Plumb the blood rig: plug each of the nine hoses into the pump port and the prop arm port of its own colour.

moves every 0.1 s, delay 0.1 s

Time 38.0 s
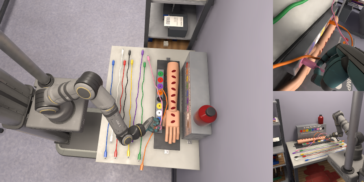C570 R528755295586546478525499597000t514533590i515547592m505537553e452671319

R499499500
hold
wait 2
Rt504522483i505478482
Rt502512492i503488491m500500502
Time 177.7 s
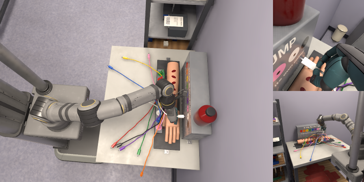C570 R546735304540591513492517402000t514530591i516545592m505538553e454680295

hold
hold
hold
R503500500
R506500500
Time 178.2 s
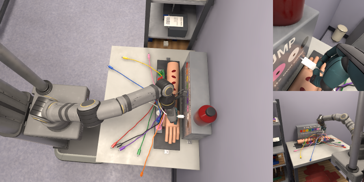C570 R546735304540591513493517402000t514530591i516545592m505538553e454679295

R509500500
R510500499
R508499499
R505499499
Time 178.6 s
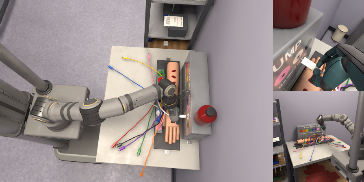C570 R548735304540591513492517402000t514530591i516545592m505538553e455682297

R503497499
R502495500t502507497i502493496
R501493500t502508496
R501492501t502509496i502491495
